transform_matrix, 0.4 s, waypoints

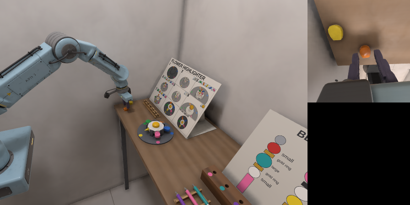R 660 234 37, 12 2 -99, 15 -99 0, 31. Base. Camera 403 -667 596, 38 77 -51, 90 -43 3
matrix: 0.981 0.154 0.118 0.660 0.153 -0.988 0.015 0.234 0.119 0.003 -0.993 0.037; gripper: 0.031
base: 0.000 0.000 0.000

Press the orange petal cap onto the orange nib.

matrix: 0.980 0.161 0.118 0.660 0.160 -0.987 0.016 0.234 0.119 0.003 -0.993 0.029
